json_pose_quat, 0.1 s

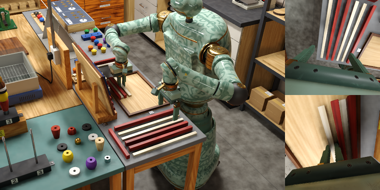R 448 -82 20, 0 0 -100, 100 1 0, 15. L 439 372 157, -2 -1 -100, 1 -100 1, 110. Base. Camera 1143 1407 1101, -40 -72 -57, -88 47 3
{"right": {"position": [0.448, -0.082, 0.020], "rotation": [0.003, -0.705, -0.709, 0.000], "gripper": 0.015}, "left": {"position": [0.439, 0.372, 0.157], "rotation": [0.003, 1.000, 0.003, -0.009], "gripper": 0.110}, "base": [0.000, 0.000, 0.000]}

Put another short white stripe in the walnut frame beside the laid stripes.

{"right": {"position": [0.448, -0.082, 0.018], "gripper": 0.030}}
